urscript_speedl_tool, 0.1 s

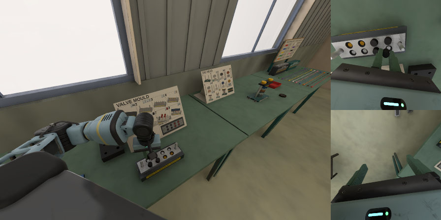R 466 197 48, 0 100 0, -94 0 34, 110. L -78 499 284, 0 100 0, -99 0 -16, 18. Base. Head 20 38. Camera 598, 0 61 79, 100 0 0

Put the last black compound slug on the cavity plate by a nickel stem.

speedl(in_tool([0.000, 0.000, 0.000, 0.00, 0.00, 0.00]), a=5) # right
rq_move(0) # right
speedl(in_tool([-0.001, 0.006, 0.058, 0.00, 0.00, 0.00]), a=5) # left
rq_move(253) # left
set_base([0.000, 0.000, 0.00])
set_head([0.00, 0.00])
